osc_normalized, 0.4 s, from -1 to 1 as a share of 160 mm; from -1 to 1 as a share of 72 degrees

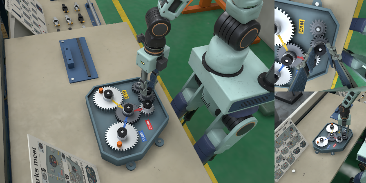R 298 -32 101, 0 -1 -100, -91 -42 0, 31. Base. Camera 605 551 828, -27 -60 -75, -94 34 7

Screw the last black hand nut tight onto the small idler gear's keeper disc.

[0.000, 0.000, 0.000, 0.000, 0.000, 0.000, 0.33, 0.000, 0.000, 0.000]
